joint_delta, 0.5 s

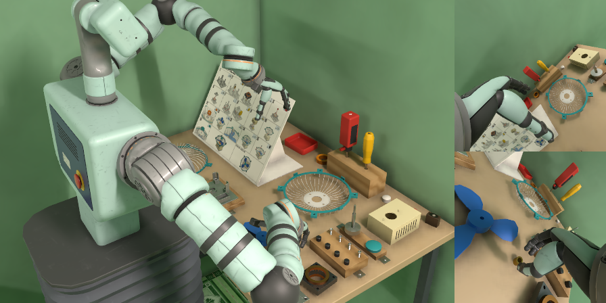R joints 18 60 -47 120 41 -62 62, 388 -225 37, 0 0 -100, 94 34 0, 25, tips 13 20 104, 20 58 105, 5 58 105. L joints 115 38 -91 106 -132 89 -109, 467 -18 332, 0 0 -100, -100 0 0, 81, tips 13 10 103, 18 -89 104, 3 -90 105. Torso joints 312. Base. Camera -286 -1021 1006, 43 72 -54, 84 -54 -5

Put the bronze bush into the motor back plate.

R489479491465469530484501t500500500i500500500m500499500 B500500500
